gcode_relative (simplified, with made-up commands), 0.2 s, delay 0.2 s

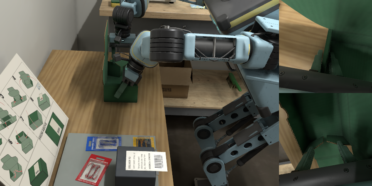R 540 -111 806, 0 0 -100, 100 3 0, 62. L 548 94 762, 49 17 -86, 2 -98 -18, 18. Base. Camera 497 1166 1450, -3 -84 -54, -100 0 5

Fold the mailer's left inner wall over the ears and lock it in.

T1 G91 G1 X0.0 Y0.0 Z0.0 A0.0 B0.0 C0.0 S62.2
T2 G91 G1 X0.3 Y0.5 Z-8.6 A0.2 B0.1 C-0.1 S15.0
